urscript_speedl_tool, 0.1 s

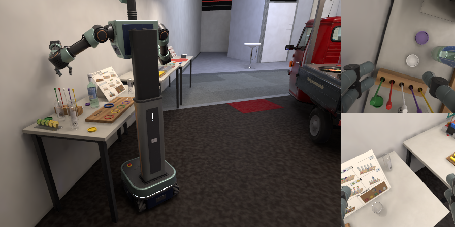R -328 134 2179, -55 64 54, 70 0 71, 126, tips 0 -75 146, 12 74 147, -12 74 147. L -886 320 1706, 0 98 17, 100 0 1, 67, tips 0 43 146, 12 -41 147, -12 -41 147. Base. Camera 1430, -1 38 93, 100 2 0

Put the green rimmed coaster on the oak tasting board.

speedl(in_tool([0.000, 0.000, 0.000, 0.00, 0.00, 0.00]), a=5) # right
rq_move(0) # right
set_thumb([0.000, 0.000, 0.000]) # right
set_index([0.000, 0.000, 0.000]) # right
set_middle([0.000, 0.000, 0.000]) # right
speedl(in_tool([-0.201, -0.034, 0.054, 0.01, -0.73, 0.10]), a=5) # left
rq_move(120) # left
set_thumb([0.000, 0.000, 0.000]) # left
set_index([0.000, 0.000, 0.000]) # left
set_middle([0.000, 0.000, 0.000]) # left
set_base([0.000, 0.000, 0.00])
